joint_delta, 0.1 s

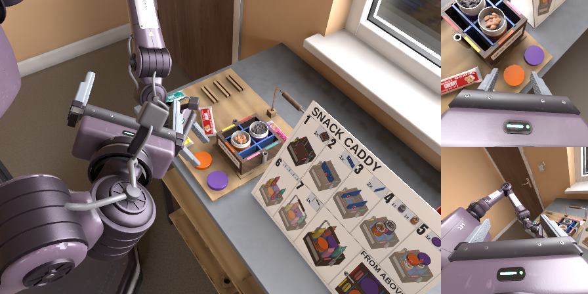R joints 79 47 -54 90 -62 60 -98, 477 -50 507, -31 94 -17, 88 21 -43, 110. L joints 85 56 -124 116 -28 -43 -52, 480 209 62, 56 -2 -83, -3 -100 0, 70. Torso joints 736. Base. Camera 689 -401 894, -15 60 -79, 97 24 0

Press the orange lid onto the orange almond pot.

L479479494466531506485500 B500500500
